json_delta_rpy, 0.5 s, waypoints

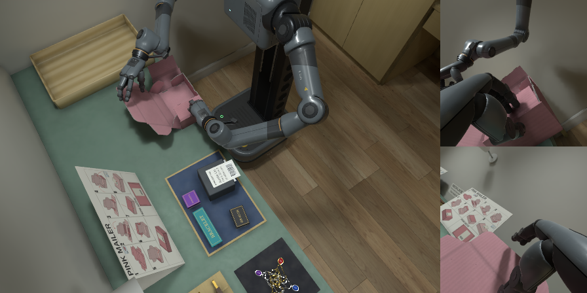R 625 -34 982, 44 36 -82, 75 37 56, 96, tips 17 -13 122, 29 102 125, 6 107 124, -13 40 67. L 426 111 857, 0 -51 -86, 1 86 -51, 27, tips 17 -25 123, 25 -68 125, 6 -68 125, -13 -40 66. Base. Camera 778 800 2063, -25 -37 -90, -82 57 -1

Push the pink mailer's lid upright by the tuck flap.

{"right": {"position": {"x": 7.0, "y": -3.4, "z": 8.8}, "rotation": {"roll": -11.5, "pitch": 18.5, "yaw": -7.9}, "thumb": {"thumb_x": 0.2, "thumb_y": 0.5, "thumb_z": 0.0}, "index": {"index_x": 0.0, "index_y": 4.1, "index_z": -2.0}, "middle": {"middle_x": 0.0, "middle_y": -0.1, "middle_z": 0.0}, "ring": {"ring_x": -0.2, "ring_y": 0.0, "ring_z": 0.1}}, "left": {"position": {"x": 0.1, "y": 0.7, "z": -9.3}, "rotation": {"roll": 0.5, "pitch": 0.2, "yaw": 0.6}, "grip": 0.26, "thumb": {"thumb_x": 0.1, "thumb_y": 0.0, "thumb_z": 0.0}, "index": {"index_x": -0.2, "index_y": 0.1, "index_z": 0.0}, "middle": {"middle_x": 0.0, "middle_y": 2.7, "middle_z": 1.0}, "ring": {"ring_x": 0.0, "ring_y": 0.1, "ring_z": -0.5}}}
